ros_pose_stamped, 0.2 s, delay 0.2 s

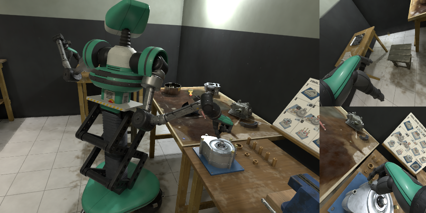R 29 -603 102, 6 -3 -100, 81 -59 7, 0, tips 5 38 124, 26 55 125, 6 45 70, -10 42 62, -21 41 55. L 241 677 226, 0 0 -100, -100 0 0, 96, tips 15 12 123, 21 -106 124, 4 -106 125, -13 -107 122, -28 -104 102. Base. Camera -838 -746 581, 81 44 -39, 50 -86 6
right_pose: {position: {x: 0.0286, y: -0.6025, z: 0.1016}, orientation: {x: 0.891, y: 0.452, z: 0.022, w: 0.027}}
right_gripper: {position: 0.0000}
right_thumb: {thumb_x: 0.0053, thumb_y: 0.0382, thumb_z: 0.1236}
right_index: {index_x: 0.0262, index_y: 0.0547, index_z: 0.1255}
right_middle: {middle_x: 0.0062, middle_y: 0.0449, middle_z: 0.0700}
right_ring: {ring_x: -0.0100, ring_y: 0.0415, ring_z: 0.0621}
right_little: {little_x: -0.0214, little_y: 0.0405, little_z: 0.0553}
left_pose: {position: {x: 0.2411, y: 0.6771, z: 0.2257}, orientation: {x: -0.708, y: 0.707, z: -0.002, w: 0.001}}
left_gripper: {position: 0.0960}
left_thumb: {thumb_x: 0.0150, thumb_y: 0.0120, thumb_z: 0.1231}
left_index: {index_x: 0.0211, index_y: -0.1057, index_z: 0.1242}
left_middle: {middle_x: 0.0040, middle_y: -0.1062, middle_z: 0.1253}
left_ring: {ring_x: -0.0126, ring_y: -0.1069, ring_z: 0.1215}
left_little: {little_x: -0.0281, little_y: -0.1044, little_z: 0.1022}
base: {forward: 0.0000, left: 0.0000, turn_left: 0.000}

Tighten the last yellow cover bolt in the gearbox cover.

right_pose: {position: {x: 0.0287, y: -0.6025, z: 0.1019}, orientation: {x: 0.891, y: 0.452, z: 0.022, w: 0.027}}
right_thumb: {thumb_x: 0.0142, thumb_y: 0.0444, thumb_z: 0.1235}
right_index: {index_x: 0.0211, index_y: 0.0484, index_z: 0.1243}
right_middle: {middle_x: 0.0062, middle_y: 0.0448, middle_z: 0.0700}
right_ring: {ring_x: -0.0101, ring_y: 0.0416, ring_z: 0.0613}
right_little: {little_x: -0.0219, little_y: 0.0406, little_z: 0.0554}
left_pose: {position: {x: 0.2411, y: 0.6771, z: 0.2256}, orientation: {x: -0.708, y: 0.707, z: -0.002, w: 0.001}}
base: {forward: 0.0000, left: -0.0002, turn_left: 0.000}
